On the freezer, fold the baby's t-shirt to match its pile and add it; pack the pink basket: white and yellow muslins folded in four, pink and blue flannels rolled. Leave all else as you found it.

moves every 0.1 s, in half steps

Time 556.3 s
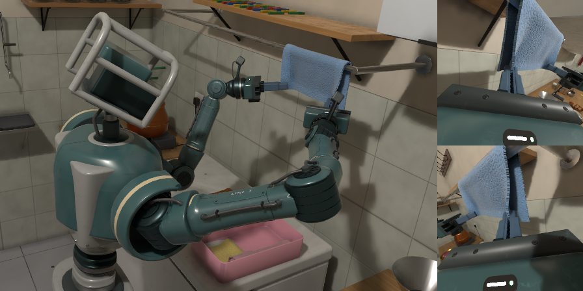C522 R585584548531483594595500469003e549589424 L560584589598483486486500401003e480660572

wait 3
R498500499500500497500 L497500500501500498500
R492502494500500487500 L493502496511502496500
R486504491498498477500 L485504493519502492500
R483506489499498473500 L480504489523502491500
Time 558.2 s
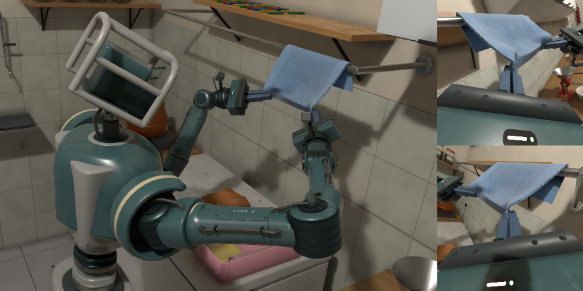C522 R573590540511476596575439476003e550601414 L547591581591476467488561422003e467670579

R486518489498496475500 L482516490522502492500
R486518489496496476500 L482516490523502491500
R487518487496494476500 L482518490525502492500
R487518487498494475500 L482518490525504492500
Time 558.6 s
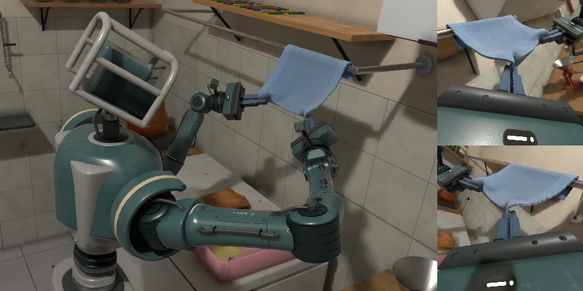C522 R570594537503476597564426480003e549601412 L544594578589476462491574434003e462673580

R489520488498494475500 L482520490523504491500
R489520488499494476500 L484520492523504491500
R489518488500494474500 L485518490523502491500
R489520488500494474500 L485518490522502489500
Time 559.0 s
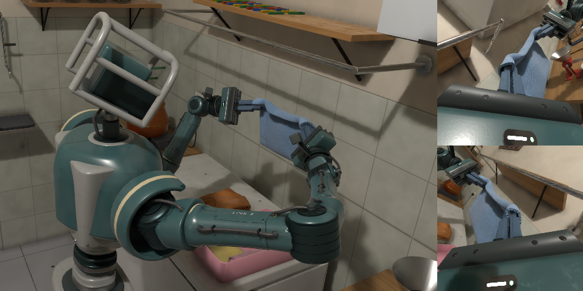C522 R567598535495477597551416483003e549601411 L541598576587477456494584446003e459675581

R489518488500494474500 L485518490522504489500
R489518488502494476500 L484518492522504489500
R490516490502494476500 L484518492523502488500
R492516491502494476500e499494502 L485516490523502488500
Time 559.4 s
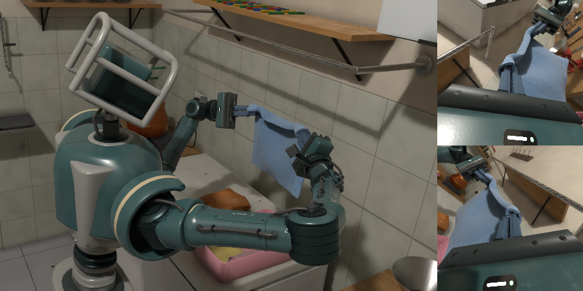C522 R564602533486478597535408484003e548602410 L537602574584478450500592461003e455677581

R492516491502494476500 L488514490522502489500
R490516490502494476500 L488514490522502489500
R493514489502492476500 L486516489522502489500
R496514489502490476500 L486516486522502489500
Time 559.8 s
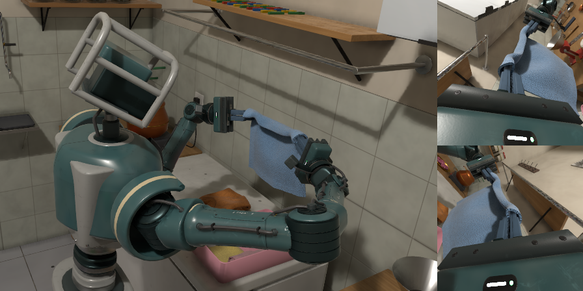C522 R562605531477480595518403484003e548601411 L535605571581480445508597477003e453679581

R495516491502488476500 L487514487522500489500
R495516491503488477500 L486514486523500488500
R495516491503488477500 L486516486525502489500
R496516489505486475500 L487516484523502491500
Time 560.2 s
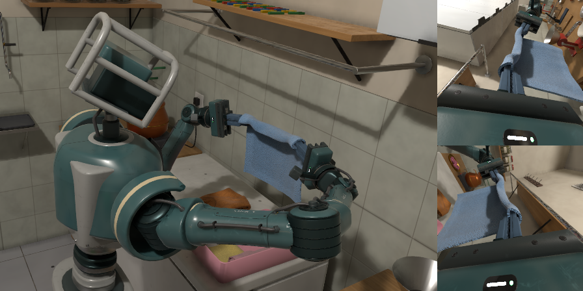C522 R561609529464484592500401483003e549601413 L531609568579484441517598495003e450680581

R498514490505486475500 L487514484522500489500
R499514492506486477500 L487514484522500489500
R498512490508486475500 L488514483522500489500
R498512490508486475500 L488512483523500488500
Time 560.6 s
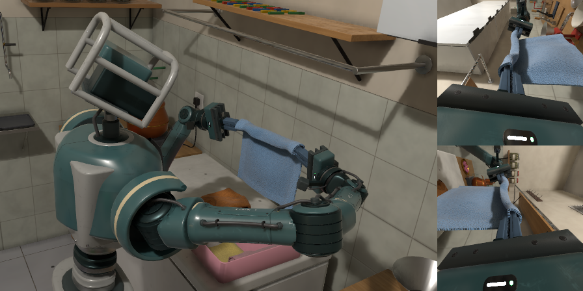C522 R561612527451488587484404478003e551602416 L529612564578488438524596511003e447682580

R498512490509486476500 L488512483523500488500
R498510493511488478500 L489512485523498488500
R498510493511490478500 L489510485523498488500
R496510492511490478500e504498514 L490508484521498487500
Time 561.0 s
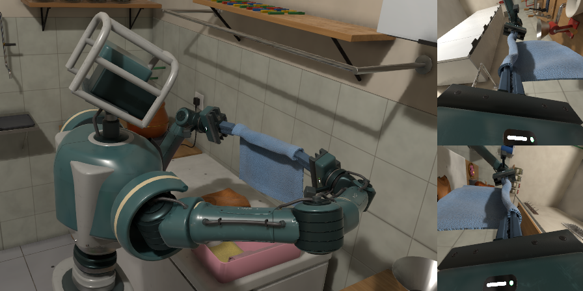C522 R560615525442491581470410469003e552603419 L526615561577491437533590528003e445683580

R499508492512490479500 L491508485521498487500
R498506493513492477500 L492508488521498487500
R498506493515492479500 L492506488521500487500
R496506492515492479500 L490506487523500485500
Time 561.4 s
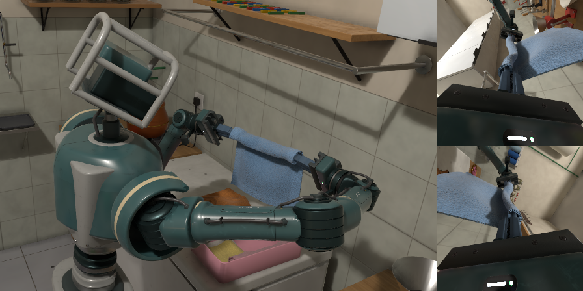C522 R560616523435494576458419458003e553603422 L524616558577494437541581542003e443684580

R496506492515494479500 L490506487523498485500
R496506492517494480500 L492506488521498484500
R498506493518492478500 L492506488523498485500
R498506493517492480500 L493506486521498487500
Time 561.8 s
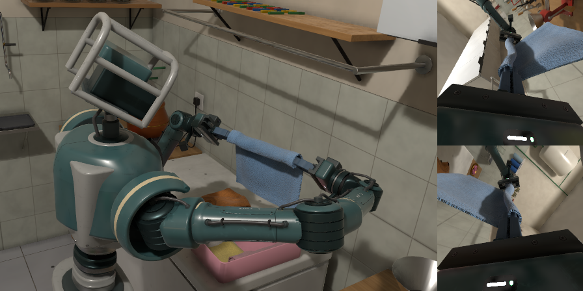C522 R559618521431496572449433447003e554605423 L522618555577495437549568555003e441684580

R497506495517494480500 L492506488523498485500
R498504493519494480500 L492504488523500485500e497504495
R498504493519494480500 L492504488523500485500
R498506493518494481500 L493504489521498484500
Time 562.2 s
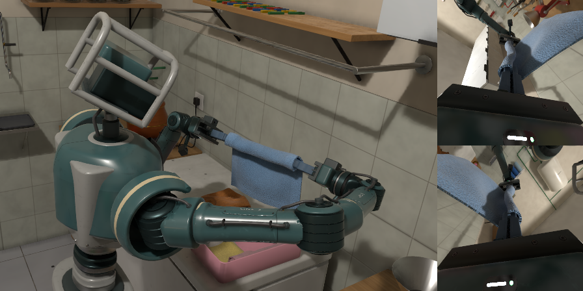C522 R558619520427498568443449436003e555606424 L521619552578498437555551566003e440685579

R498504493518494481500 L493504489521498484500
R498504493519494480500 L493504489524498483500
R495504493521494481500 L493504489524498483500
R497504495520494482500e501498506 L495502488521498484500
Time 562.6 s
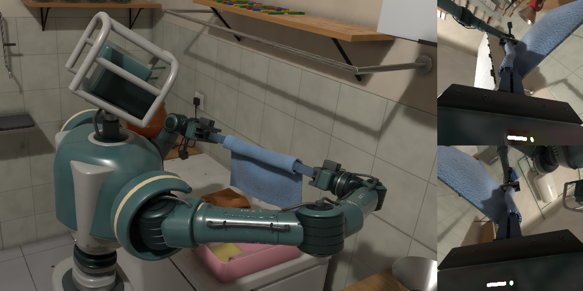C522 R558620519424499565440465428003e555608425 L519620550578498438559535573003e438686579

R498502493520494482500 L496502489521500484500
R498500493521496481500 L495502491523500485500
R498502493522496482500 L493502489524498483500
R498502493522496482500 L495500491522496482500
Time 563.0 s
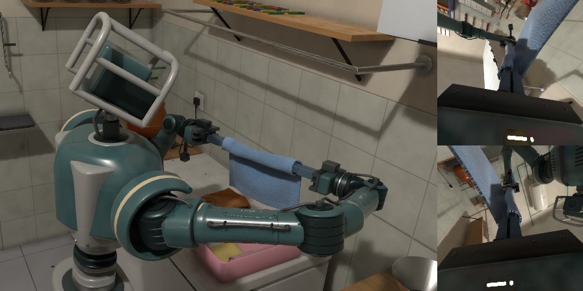C522 R557620517421500561439488422003e555608425 L518620547579500438561512578003e437686580

R498500496521496484500 L496500492521498484500
R500500497513498490500 L497502495513500490500
hold
L500500500
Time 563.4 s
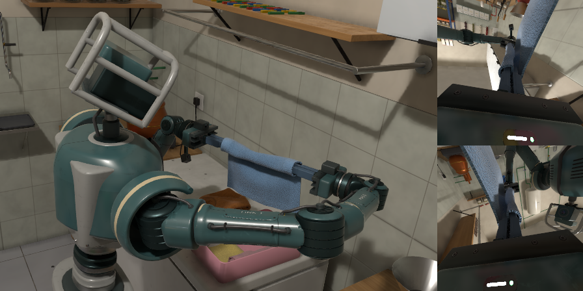C522 R557620516420500560440501420003e555609425 L517621546579500439561500579003e436686580

hold
hold
hold
hold
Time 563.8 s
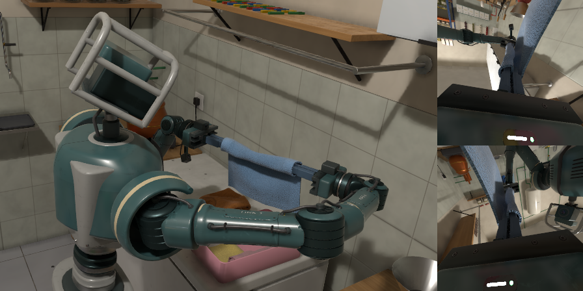C522 R557620516420500560440500420003e555609425 L517620546579500439561500579003e436686580

hold
hold
hold
hold
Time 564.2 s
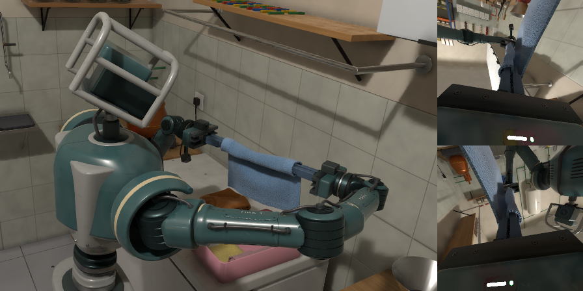C522 R557620516420500560440500420003e555609425 L517620546579500439561500579003e436686580

hold
hold
hold
hold
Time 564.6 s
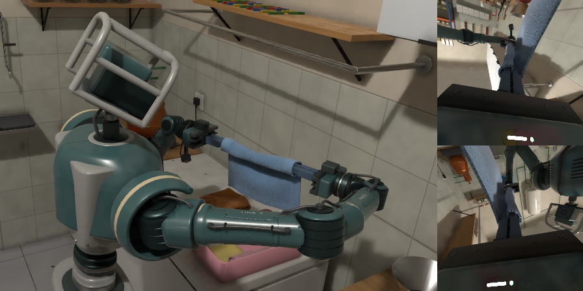C522 R557620516420500560440500420003e555609425 L517620546579500439561500579003e436686580

hold
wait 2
Le474482538
Le450462570
Le445448576
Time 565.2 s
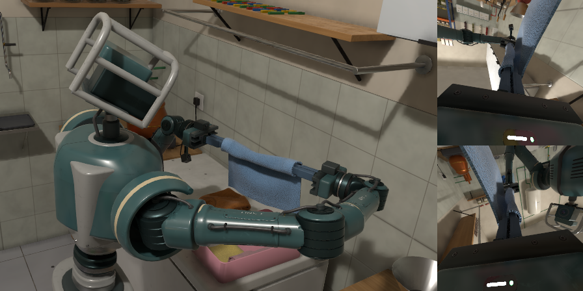C522 R557620516420500560440500420003e555609425 L518621546579500439561500579003e431682588

Le447442570
Le451436566
Le456430562
L498500499e461430553
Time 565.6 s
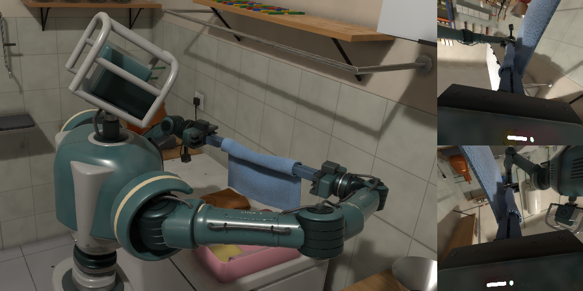C522 R557620516420500560440500420003e555609425 L518620546579500439561500579003e420668602

Le466430544
Le471428538
Le475430534
Le483430527
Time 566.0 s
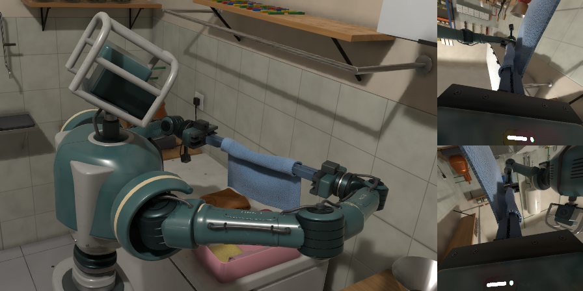C522 R557620516420500560440500420003e555609425 L517620546579500439561500579003e413652611

Le488434521
Le489442517
Le493448512
Le495454509
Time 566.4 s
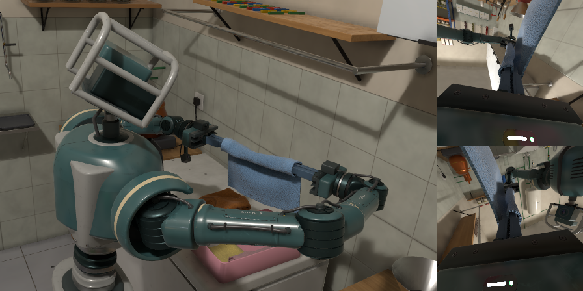C522 R557620516420500560440500420003e555609425 L517620546580499439561500580003e410639615

Le492456509
Le495462506
Le500468503
hold
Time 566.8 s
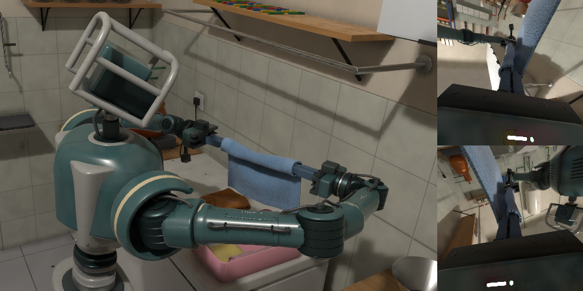C522 R557620516420500560440500420003e555609425 L517620546580499439561500580003e409631617

hold
hold
hold
hold
R498500499500500500500 L501500498493494489500
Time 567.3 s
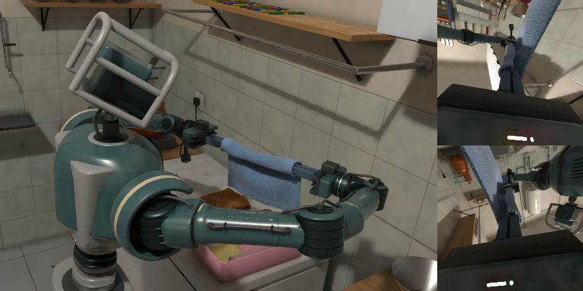C522 R557620516420500560440500420003e555609425 L517620546580498440560500580003e409631617

L503500497487488479500
L501500498483486473500
R499500502 L500498500485488474500
R496500502501504498500 L499498504490496481500e503524497
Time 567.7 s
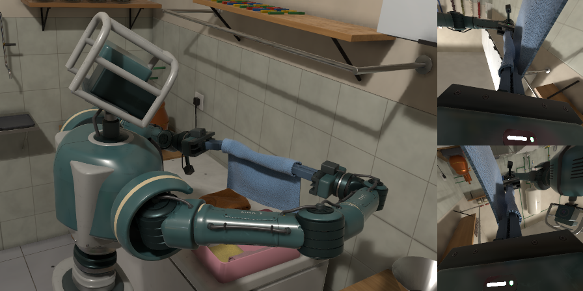C522 R557620516420500560440500420003e555609425 L518620546582477448553499585003e410634617

R492502501504506498500 L500502510499506492500
R490504500505508497500 L500504513505510497500
R492506501507508495500 L500506513507510498500e493486502
R492504501508508494500 L500506513507510495500
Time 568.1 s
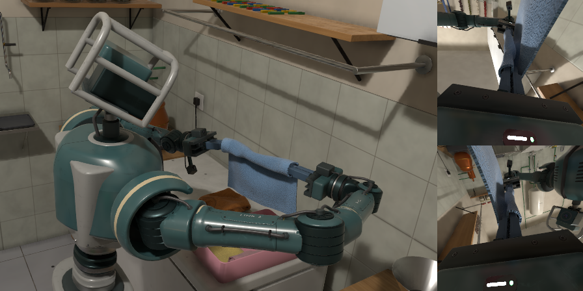C522 R555621516424500565435505424003e554610421 L517621548578476442559495580003e409633617

R489504501508508494500 L500506513507510495500
R489504501506508492500 L498504512508510494500
R489506501506508492500 L498504512509510492500
R490506502509508492500 L500504513511510493500
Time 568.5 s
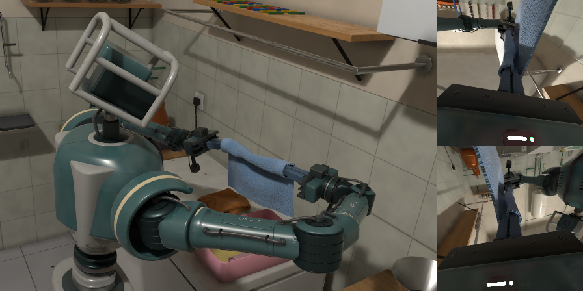C522 R552622517428500569431513429003e553610417 L517622551572476434565487575003e409628617

R489504504510510490500 L499506514512510495500
R486504504512510489500 L497506513515508494500
R486504501512510489500 L497504513516508493500
R487506503513510487500 L499504514518508491500
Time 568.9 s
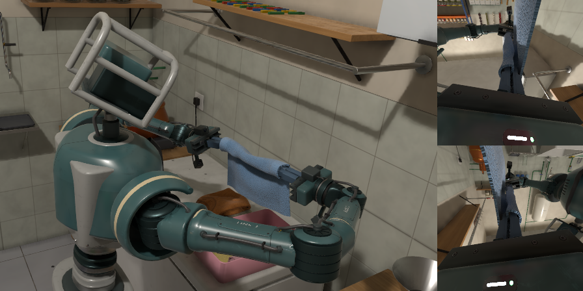C522 R549623518433500575428524435003e551612412 L517623554566481428569476569003e409625617

R487506503513510485500 L500506513518508491500
R486504504513508485500 L500506513519508490500
R487504503513508485500 L500504513520506488500
R489506504514508483500 L498504512519504487500
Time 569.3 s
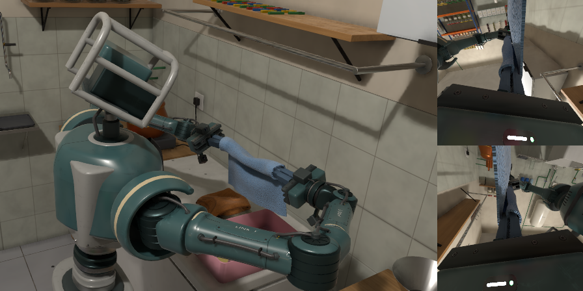C522 R547625518439500579427539443003e550614408 L516625557561486422569461561003e410622618

R490506502515508481500 L500504510520504485500
R490504502515506481500 L500506510521504484500
R490506502515506479500 L498506509521504484500
R490506502516506477500 L499506507521504481500
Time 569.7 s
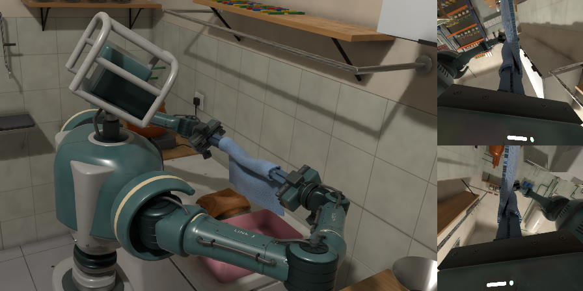C522 R545626519443500582432556452003e548616406 L516626559558492419565445552003e411622618

R490504502518506476500e495504491 L499504507522504479500
R490506502519506474500e495504491 L499506507523504478500
R490506502519504474500e497504495 L496506507525504476500
R492506501519504471500 L498506509526504475500
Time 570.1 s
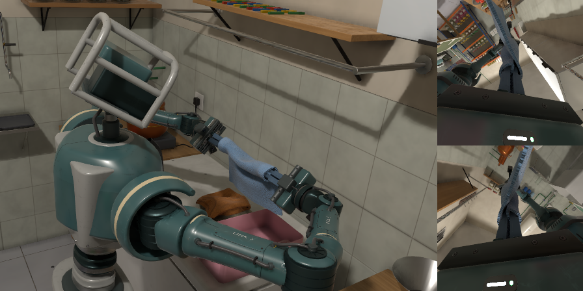C522 R542627520446500584443574463003e547617404 L516627561554497416556426538003e412622618

R493506502517504473500 L498504506525504476500
R496504502511502483500 L500502503516502484500
R497500500505500494500
R500500500 L500502500
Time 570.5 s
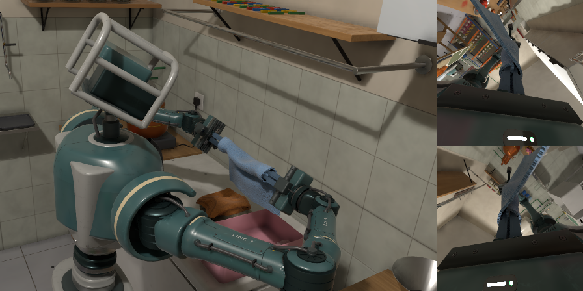C522 R542628520447500585451582469003e547618403 L516628562553500415549418530003e413622618

hold
hold
hold
hold
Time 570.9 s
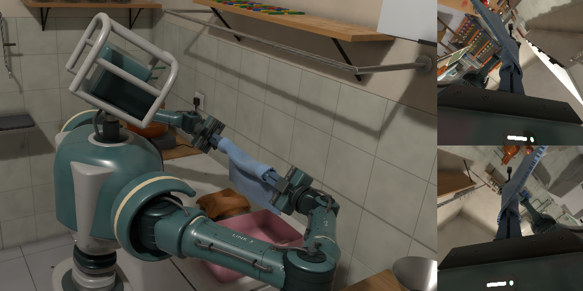C522 R542628520447500585451582469003e547618403 L516628562553500415549418530003e412622618

hold
hold
R498500499507502488500 L498500499507500488500e500496500
R497502497515502476500 L496500499515500476500
R497504497519500471500 L496502499517500470500
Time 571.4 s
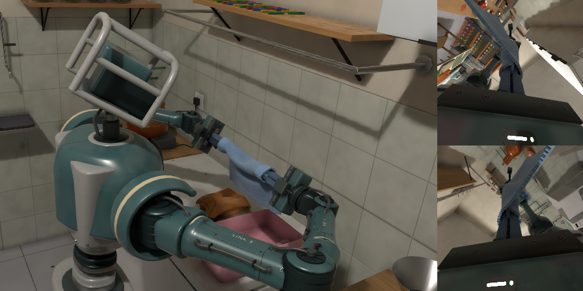C522 R541628520448500585458587474003e547618402 L515628561553500415542413526003e412621618

R497502497519500471500 L497504497517500470500
R498502499517500473500 L497502497517500473500
R497502497517500473500 L496502499517500473500
R497504497519500471500 L496502499519500471500
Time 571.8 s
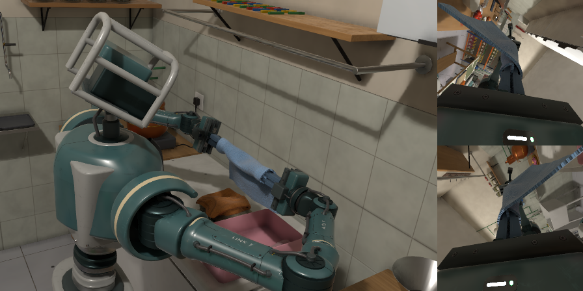C522 R541629519448500585478597486003e546620402 L515629561553500415522403514003e411623618

R497502497519500471500 L497504497517500473500
R497502497517500473500 L497502497516500471500
R498502499517500473500 L497504497516500471500
R498504499517500473500 L497502497519500471500
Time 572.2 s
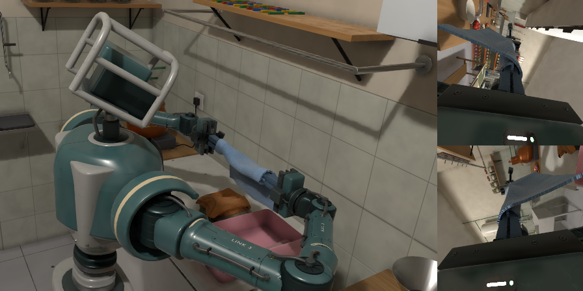C522 R540629519448500585499600499003e546622401 L514629561553500415501400501003e411625618

R497504497517500473500 L498504499519500471500
R497504497517500473500 L497502500517500473500
R498502499519500471500 L496504499517500473500e496502499
R498504499519500471500 L497502497519500471500
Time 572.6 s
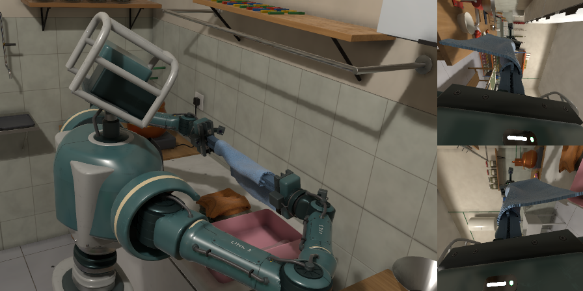C522 R540630518448500585520597512003e546623401 L513630560553500415480403487003e410626617

R497504497517500473500 L498504499516500471500
R497504497517500473500 L498504499516500471500
R498502499517500473500 L497502500517500473500
R498502499517500473500 L496502499517500473500
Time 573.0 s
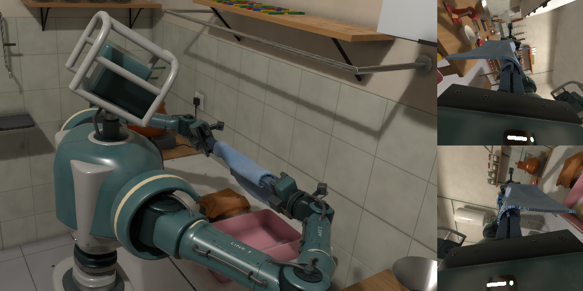C522 R539631518448500585540588524003e545625400 L513631560553500415460412475003e410627617

R497504497517500473500 L497504497517500473500
R497504497517500473500 L498504499519500471500
R498504499517500473500 L498504499516500471500
R497504500517500473500 L498504499516500471500e497502500
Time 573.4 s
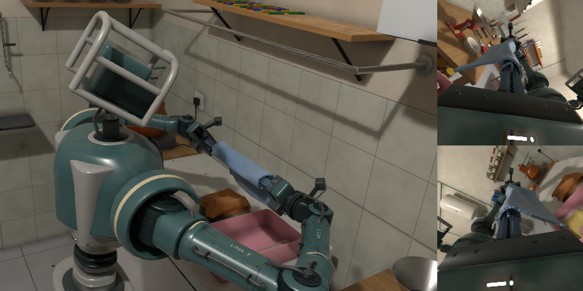C522 R539631518448500585555576534003e545626400 L512631560553500415445424466003e409629617

R497504500519500471500e500502500 L497504497519500471500
R498502499519500471500 L497502497517500473500
R498502499519500471500 L498504499517500473500
R497506497517500473500 L498504499519500471500
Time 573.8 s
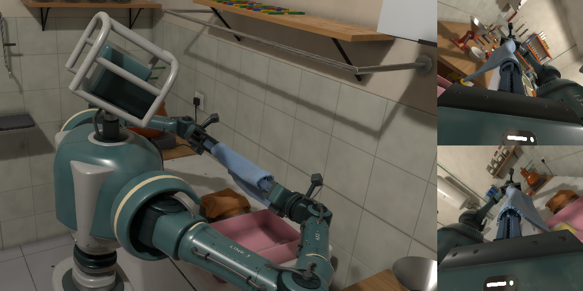C522 R538632517448500585571555544003e545627399 L512632559553500415429445456003e409629617

R498504499517500473500 L498504499516500471500
R498504499517500473500 L497504500516500471500
R498504499517500473500 L497504500517500473500
R498504499517500473500 L498504499517498473500
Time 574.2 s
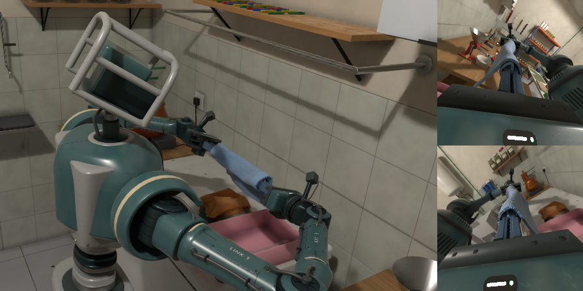C522 R538633517448500585581533549003e544629399 L511633559552500415420467451003e408631617

R498504499519500471500 L498504499517498470500
R496504499519500471500 L498506499519500471500
R496504499517500473500e500498500 L498504499517500473500
R498504499517500473500 L498504499517500473500e500500500
